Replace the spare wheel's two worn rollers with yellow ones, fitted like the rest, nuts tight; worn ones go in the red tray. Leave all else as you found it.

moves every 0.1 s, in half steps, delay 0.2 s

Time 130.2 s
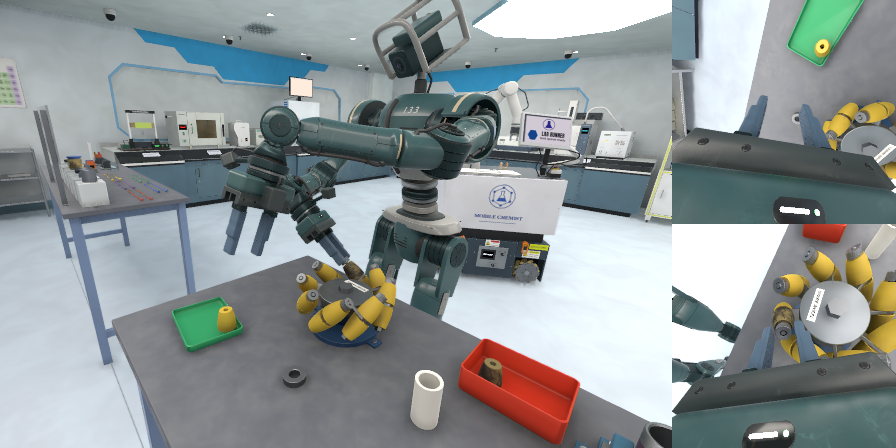C518 R509578423565570470469489405030e491544512 L462556378472594481562533572045e551512402

hold
hold
hold
hold
R499500498485488506500
R499500498463462516500
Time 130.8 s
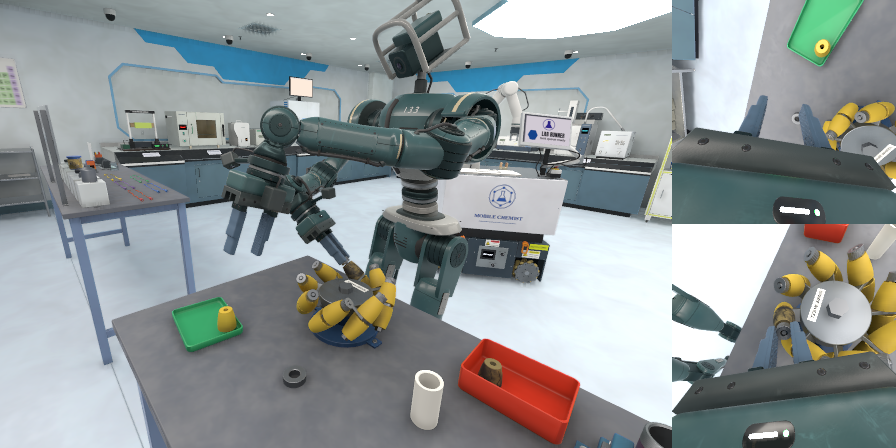C518 R509578424565570471470489405019e491544512 L462556378472594481562533572045e551512402

R499500498446442526500
R499500498435430530500
R499500498428424531500 L504502500500498500500
R499500498427424532500 L513502505501496502500
R499500498427422532500 L528504510503490501500
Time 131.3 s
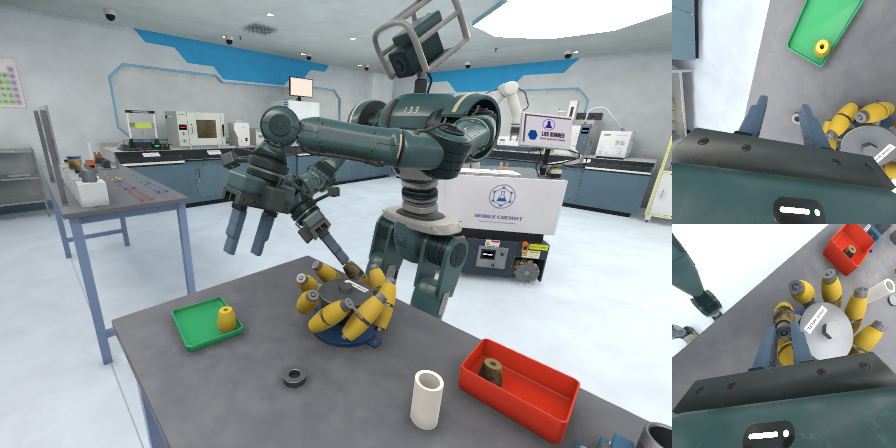C518 R509578424565570472513453413019e490543512 L462556378472594481562533572045e551513402

R499498498427424532500 L547504517505484502500
R499498498427424532500 L565506524506478504500
R501498497427424532500e502504499 L578508529506474504500
R501498497427424532500 L588510532508470503500
R501498497427422532500 L591510535509468505500
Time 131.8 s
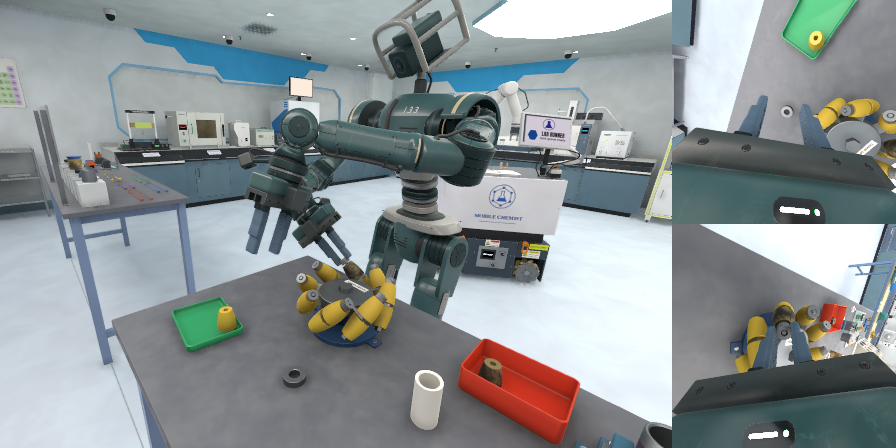C518 R509579424565570471571430490019e489542513 L472557382472594480552533579045e562515397

R501498497427422532500 L591510535509468505500
R501498497427424532500 L591510535509468505500
R501498497427422532500 L593510534509468505500
R501498497428422531500 L591508535507468506500
R501498497428424531500 L591508535506468504500
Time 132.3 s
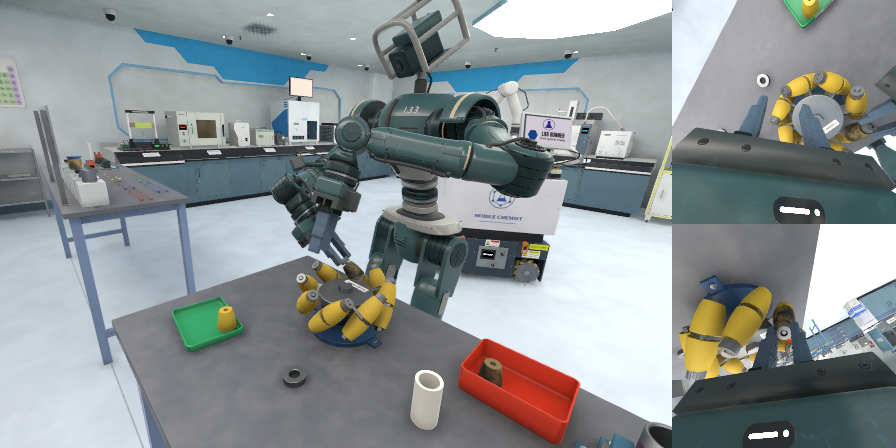C518 R509579424565571471559477577019e488542513 L496559391473594478525529593045e585518391

R501498497428424531500 L591508535508470503500
R502496499427422532500 L585508531509472505500
R500496500427422532500 L570508526506476504500
R500494500430426530500e502504499 L553506521503480503500
R498494501438434527500 L534504514503488501500
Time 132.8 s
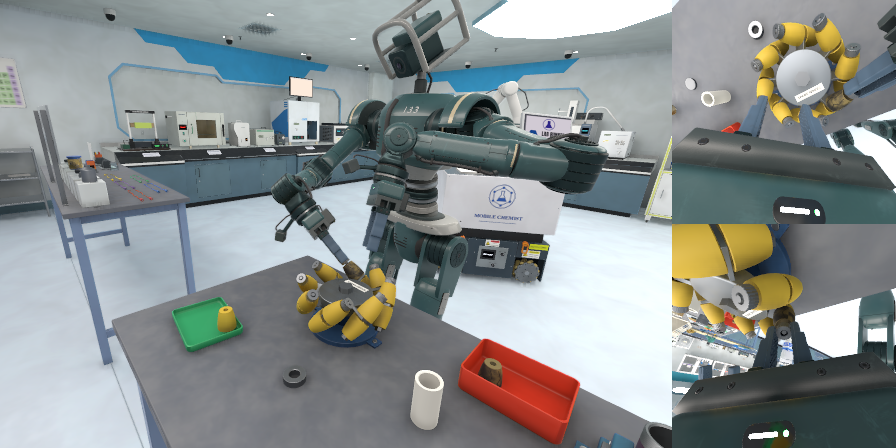C518 R509579424565571471489546588019e487541514 L521561400475594476496524597045e607515392

R498494501454450520500 L521502508503494501500
R498496501480476509500
R500500500494494502500
hold
hold
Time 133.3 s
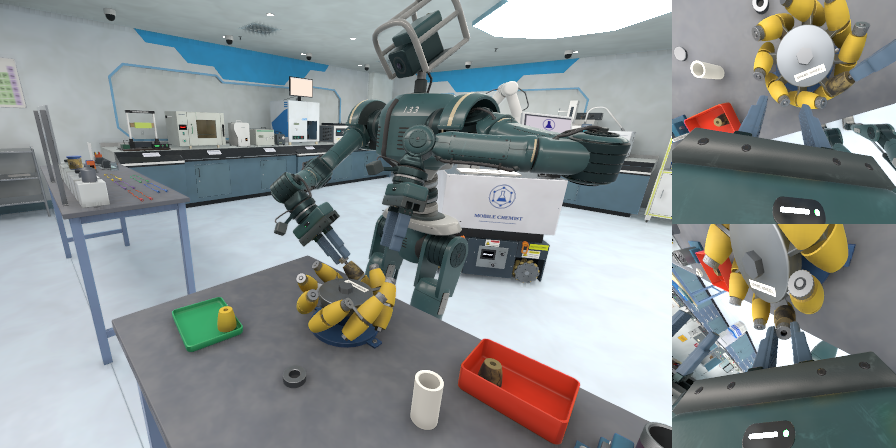C518 R508578424565570471442570541019e487541513 L530561403476594476485521597045e615512393

R500498500
R496496502
R491490504
R486484508
R474480516502502499500
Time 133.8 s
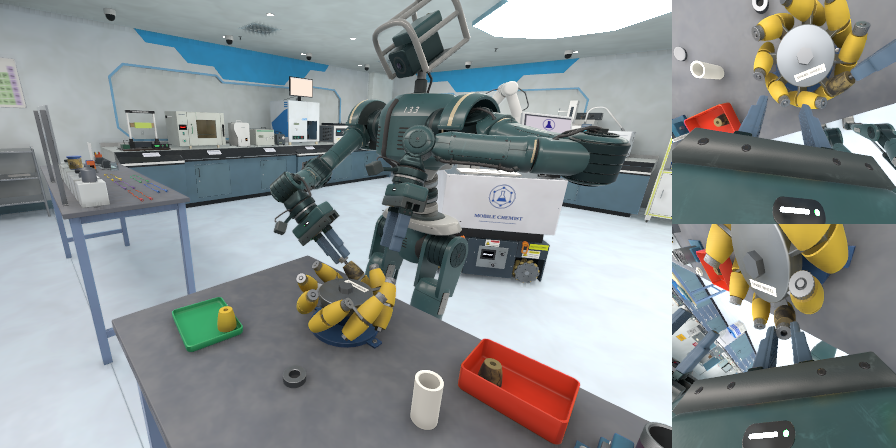C518 R508577424565570471442571540019e487541514 L530562403476594476485521597045e615512393

R460478524504502498500 L498500501
R450476535505504496500 L493502505498498496500
R439478546507508497500 L486504513497498493500
R431482556507508497500 L472510525494500487500
R426484560509510496500 L459514537492500482500
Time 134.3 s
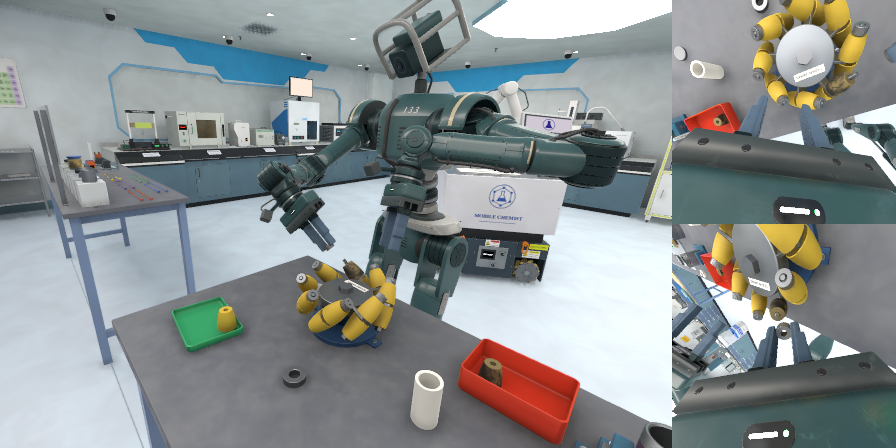C518 R498571430565570471444570544019e481540518 L529562404478594475485522596045e613513393

R424484561510510493500 L447518549490498476500
R424484561511510495500 L439522557488496472500e352528510
R425486563509510496500 L436524563487498471500e345496519
R427486562509510496500 L437520560488498472500e358476529
R427484562511510495500 L448520551489498474500e380470534
